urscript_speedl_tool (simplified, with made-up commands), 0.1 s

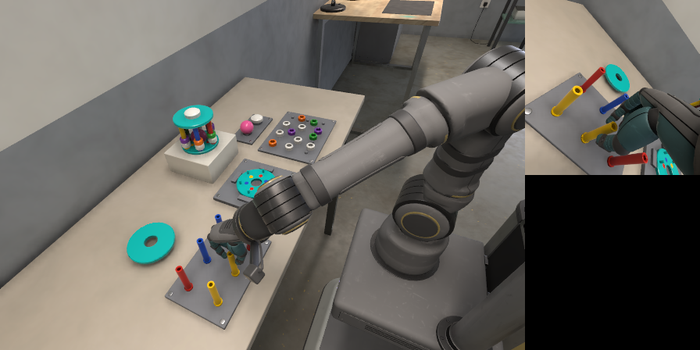R -92 474 282, 0 100 0, -89 0 45, 9, tips 13 24 104, 13 54 105, 5 36 62. Base. Camera 545, -5 68 73, 100 7 0

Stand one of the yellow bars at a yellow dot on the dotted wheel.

speedl(in_tool([0.000, 0.000, 0.000, 0.00, 0.00, 0.00]), a=5)
rq_move(243)
set_thumb([0.000, 0.000, 0.000])
set_index([0.000, -0.011, 0.000])
set_middle([0.000, 0.000, 0.000])
set_base([0.000, 0.000, 0.00])
